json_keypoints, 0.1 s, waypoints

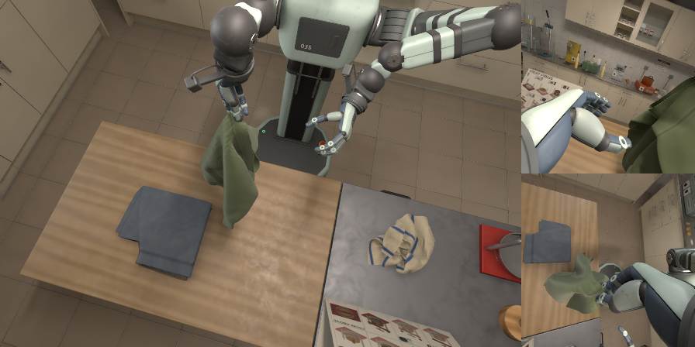R 553 -140 592, 41 33 -85, -67 -53 -53, 0, tips 13 32 104, 18 42 105, 3 38 105, -10 38 102. L 487 39 467, 44 -82 -36, -88 -47 -2, 60, tips 13 -3 105, 18 -76 106, 4 -76 105, -10 -76 102. Base. Camera 889 -21 1142, -37 -6 -93, -24 97 3
{"right": {"points": [503.8, -179.6, 694.4, 559.4, -134.6, 597.6, 546.1, -145.3, 587.1], "thumb": [12.7, 31.7, 104.2], "index": [18.2, 41.8, 105.4], "middle": [3.2, 38.2, 104.9], "ring": [-10.3, 38.2, 102.5]}, "left": {"points": [433.4, 137.7, 509.6, 451.4, 20.5, 465.6, 521.9, 57.8, 467.5], "thumb": [12.7, -3.3, 104.5], "index": [17.6, -75.8, 105.5], "middle": [3.5, -75.5, 105.2], "ring": [-10.4, -76.4, 102.1]}, "base": [0.0, 0.0, 0.000]}

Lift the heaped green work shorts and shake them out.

{"right": {"points": [497.6, -171.7, 695.2, 560.2, -135.9, 598.6, 544.9, -144.7, 587.7], "thumb": [19.6, 72.4, 76.3], "index": [14.6, 15.7, 89.4], "middle": [5.4, 24.9, 96.1], "ring": [-10.3, 38.8, 102.4]}, "left": {"points": [428.9, 123.9, 500.9, 452.7, 3.6, 470.0, 521.9, 43.9, 469.9], "thumb": [12.9, -3.1, 104.5], "index": [17.6, -76.0, 105.5], "middle": [3.5, -75.7, 105.2], "ring": [-10.5, -76.2, 102.1]}, "base": [0.1, -0.3, 0.000]}
